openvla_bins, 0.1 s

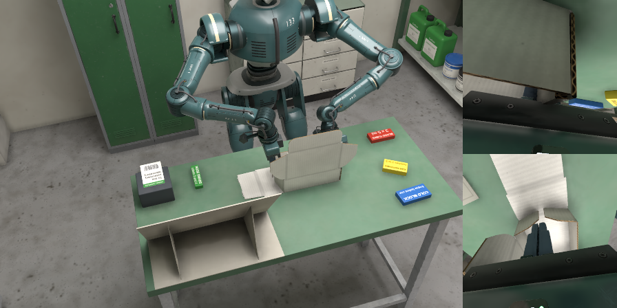R 147 31 1667, 18 69 70, -18 -67 72, 1. L 382 55 1733, 18 97 17, 97 -21 14, 9. Base. Camera 2122, -6 -71 -70

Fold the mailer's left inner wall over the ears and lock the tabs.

123 129 126 130 136 139 0 128 128 128 128 128 128 17 128 128 128
